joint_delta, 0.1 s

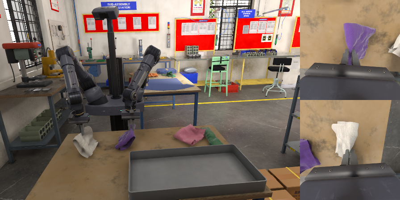R joints -7 45 -5 96 -23 42 24, 495 -171 112, 0 3 -100, -5 -100 -3, 4. L joints 2 45 14 102 -42 45 41, 467 128 111, 0 -3 -100, -1 -100 3, 9. Torso joints 579. Base. Camera 1581 164 665, -95 7 -32, 9 100 -3

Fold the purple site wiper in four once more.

R479490500492495527503496 L484486505494510528506496 B500500500
